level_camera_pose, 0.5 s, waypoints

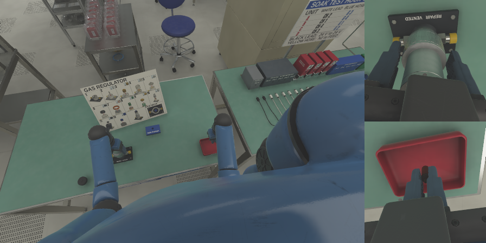R 183 845 349, 0 100 0, 98 0 22, 11. L -356 834 282, 0 100 0, -100 0 4, 68. Base. Camera 916, 0 87 49, 100 0 0
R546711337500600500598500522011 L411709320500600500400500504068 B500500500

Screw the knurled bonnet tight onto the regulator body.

R546711337499600500598501522000 L411709320500600500401500488028
